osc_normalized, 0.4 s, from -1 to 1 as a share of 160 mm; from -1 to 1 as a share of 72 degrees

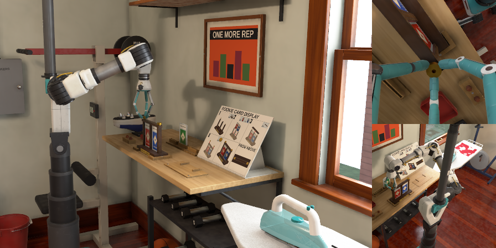R 461 88 190, 0 0 -100, -57 82 0, 18, tips 0 -15 198, 13 7 198, -14 8 198. Base. Camera -13 -2207 590, 29 94 -19, 96 -30 1

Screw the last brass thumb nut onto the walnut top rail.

[-0.001, -0.003, -0.001, 0.001, 0.001, -0.661, 0.96, 0.000, 0.000, 0.000, 0.000, 0.000, 0.000, 0.000, 0.000, 0.000, 0.000, 0.000, 0.000]
